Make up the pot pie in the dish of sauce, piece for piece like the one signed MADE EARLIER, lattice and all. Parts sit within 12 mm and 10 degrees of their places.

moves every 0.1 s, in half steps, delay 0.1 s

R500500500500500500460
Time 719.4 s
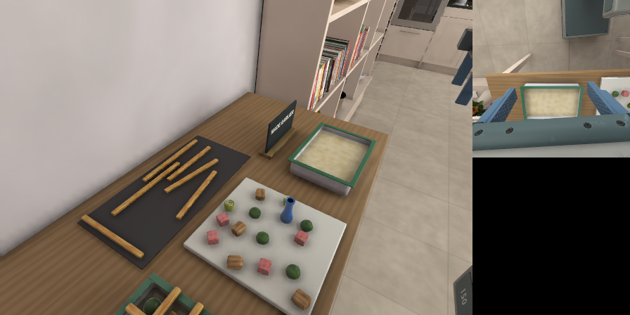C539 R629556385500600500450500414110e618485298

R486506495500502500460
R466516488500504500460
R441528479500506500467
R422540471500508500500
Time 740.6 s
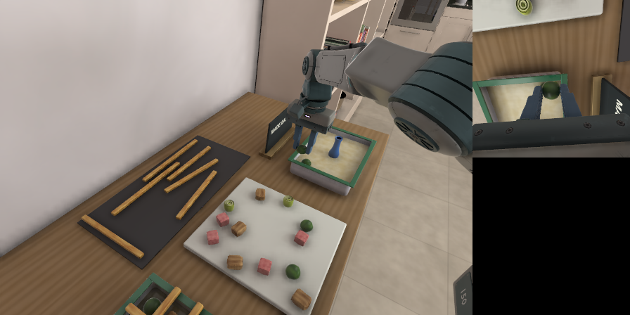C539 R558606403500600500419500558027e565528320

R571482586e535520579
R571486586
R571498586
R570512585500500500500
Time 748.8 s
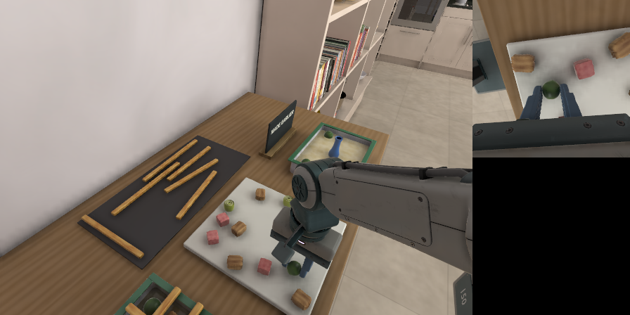C539 R539620320500600500419500558027e569517251

R549472581e496482554
R556486586
R555492589
R557492590
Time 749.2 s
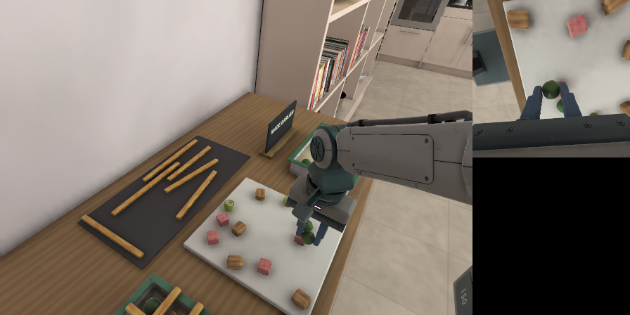C539 R549615337500600500419500558027e568513265

R557492590e490498573
R555490589e490504573
R555490589e493504576
R558492589e497504578
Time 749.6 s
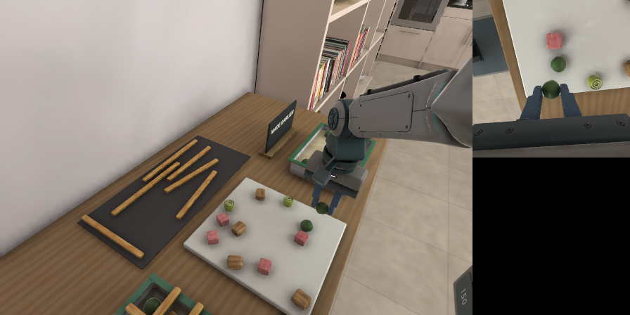C539 R561613356500600500419500558027e566513281

R557492590e499508581
R555494589e502510582
R554494587e505512579
R552496581e507516575
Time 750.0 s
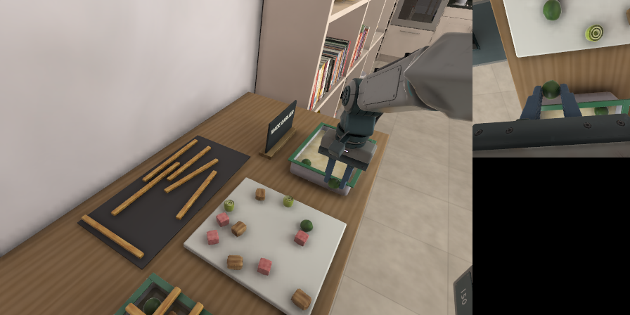C539 R573612375500600500419500558027e567515298

R543508565
R530518545
R514514525
hold
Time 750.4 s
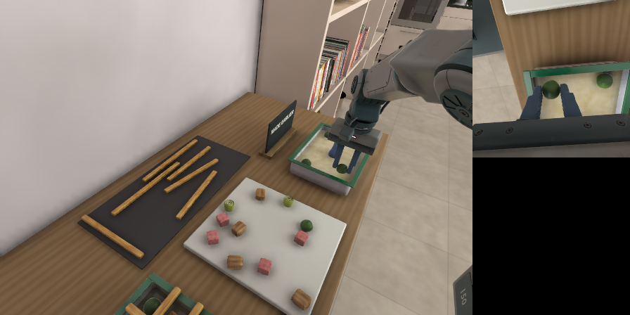C539 R581614387500600500419500558027e568518309

hold
hold
hold
R502520499
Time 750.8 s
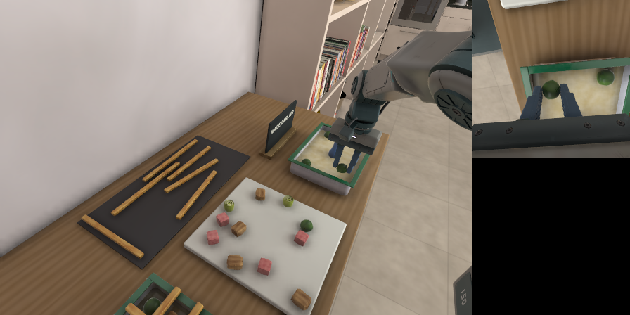C539 R581614387500600500419500558027e568518309

R500538497
R502542499
R500530500
R500516500
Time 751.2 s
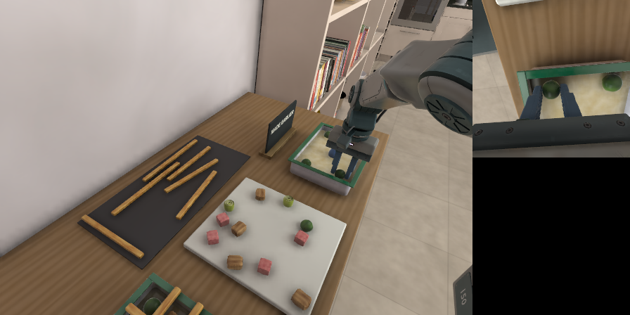C539 R582621387500600500419500558027e566521311

R500506500500500500507
hold
hold
hold
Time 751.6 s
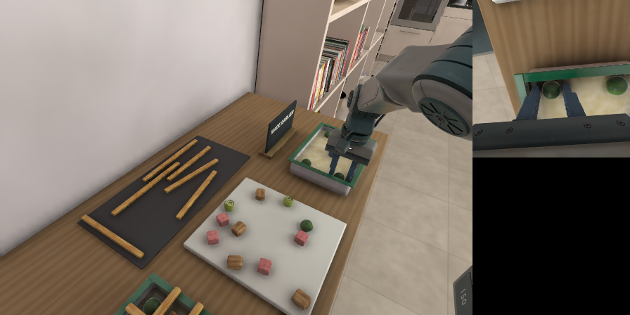C539 R582622387500600500419500558034e566521312

hold
R500500500
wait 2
R500474500
R496450495e506480478
R478446471e501476456
R459460446500500500503e497474434
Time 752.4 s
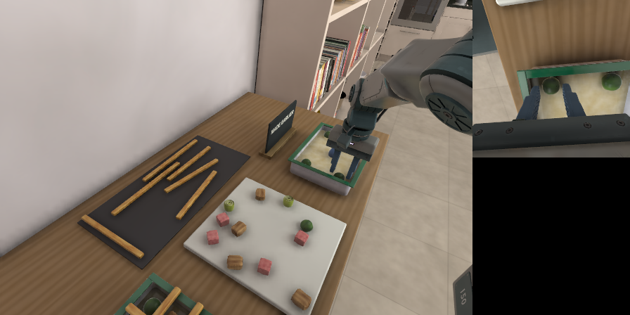C539 R581615386500600500419500559034e567518307

R443482425e493480422
R434502414e491490419
R430512412e491496419
R431512410e492498420
